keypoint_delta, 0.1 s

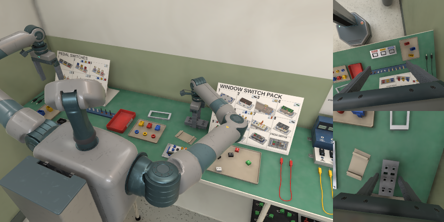R 149 964 1050, 1 100 0, 37 0 93, 72. L -626 692 1097, 0 100 0, -91 0 42, 128. Base. Camera 992, -2 64 77, 100 3 0

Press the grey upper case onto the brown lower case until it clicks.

R500500500511500524491500474 L501500500499499500499500500 B500500500
